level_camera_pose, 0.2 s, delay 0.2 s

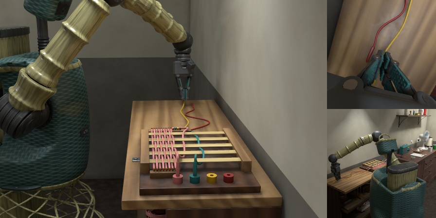R 86 391 1681, 3 98 -20, -99 0 -14, 4. Base. Camera 432, 0 26 97, 100 0 0
R522598670503598480401500486004 B500500500

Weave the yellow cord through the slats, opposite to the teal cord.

R521595669504598480402500479000
